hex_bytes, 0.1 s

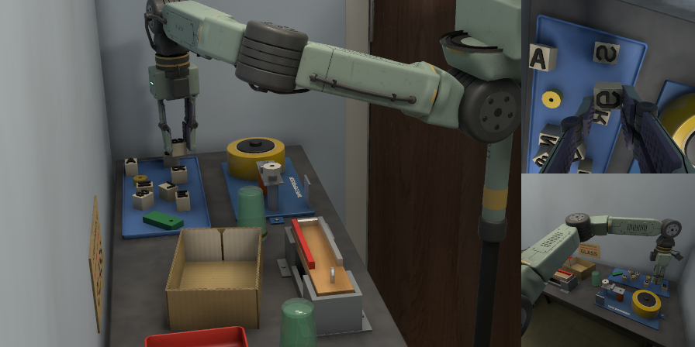R -179 574 1576, 0 100 0, 93 0 37, 29. Base. Camera 649, -1 38 92, 100 4 0

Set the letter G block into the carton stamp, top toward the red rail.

8078067CB800800800D6C800800800
